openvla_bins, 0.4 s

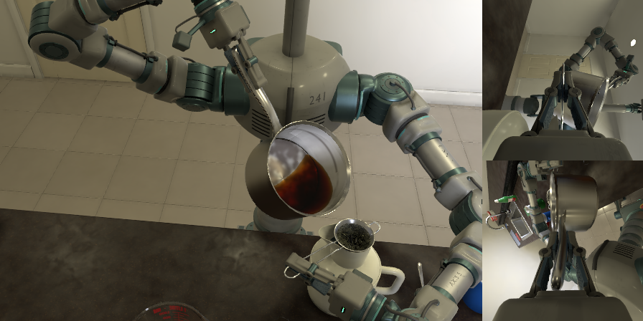R 23 -143 805, 49 84 23, -58 11 81, 13. L 97 186 801, -80 -43 42, 0 -70 -71, 1. Base. Camera 905, 0 -71 -71

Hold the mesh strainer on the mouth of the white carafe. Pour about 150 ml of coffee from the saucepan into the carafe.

128 128 128 128 128 128 1 128 128 128 128 128 128 0 128 128 128
